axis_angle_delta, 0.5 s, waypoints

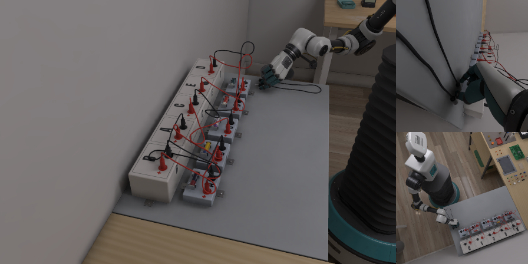R 487 -346 833, 55 -44 -71, 62 78 0, 13, tips 15 27 124, 15 66 126, 6 44 74, -10 40 66, -21 39 60. Base. Camera 1235 640 1576, -33 -70 -63, -90 44 -2

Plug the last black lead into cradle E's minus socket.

position: 0.0 0.0 -0.3; rotation: -0.17 0.10 -0.98 0.6; gripper: 0.4; thumb: 0.1 0.6 0.0; index: 0.1 -0.6 0.0; middle: 0.0 0.0 0.0; ring: 0.0 0.0 -0.1; little: 0.1 0.0 0.0
base: 0.0 0.0 0.0
